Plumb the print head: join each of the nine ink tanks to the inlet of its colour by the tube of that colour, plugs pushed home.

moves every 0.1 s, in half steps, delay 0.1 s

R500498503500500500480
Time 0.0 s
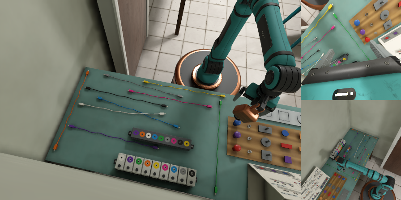C566 R609686323500600500581500441110

R494498502
R485500503498502501467
R457508502497508502500
R420516501495514504479
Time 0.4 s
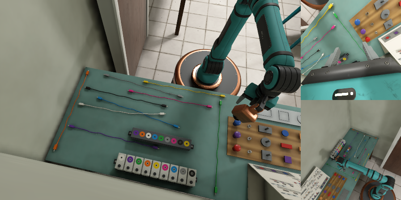C566 R607686323500600500580500440069

R378524499495520504500
R351530499494524505480
R337534499493526507500
R331536498491528509500
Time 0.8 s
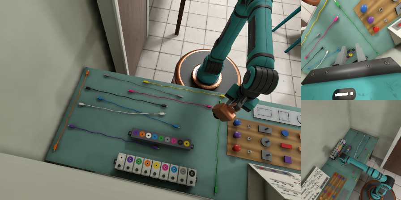C566 R588690323498600497573500432028

R330536499493528510500
R330534499493528510500
R330534499494528509500
R328536498494528509500
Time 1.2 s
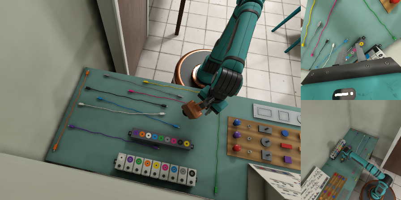C566 R560696323493600494561499421028

R328536498495528511500
R328536498494528512500
R330536497494528512500
R331536498495528511500
